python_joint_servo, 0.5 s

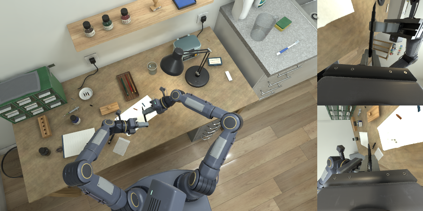R joints 30 48 54 90 3 50 8, 510 -8 167, -2 86 -50, 0 -50 -86, 9. L joints 5 27 13 107 45 51 156, 438 7 166, 0 -87 -50, 0 -50 87, 10. Torso joints 394. Base. Camera 27 13 1416, 37 -8 -92, -25 -97 -2
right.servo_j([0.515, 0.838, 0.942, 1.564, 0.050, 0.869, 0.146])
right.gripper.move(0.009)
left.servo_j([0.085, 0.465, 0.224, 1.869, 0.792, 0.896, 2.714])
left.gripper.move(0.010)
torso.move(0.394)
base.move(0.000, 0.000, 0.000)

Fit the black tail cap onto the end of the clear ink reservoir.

right.servo_j([0.515, 0.838, 0.942, 1.563, 0.051, 0.872, 0.147])
right.gripper.move(0.000)
left.servo_j([0.085, 0.465, 0.223, 1.868, 0.791, 0.898, 2.716])
left.gripper.move(0.027)
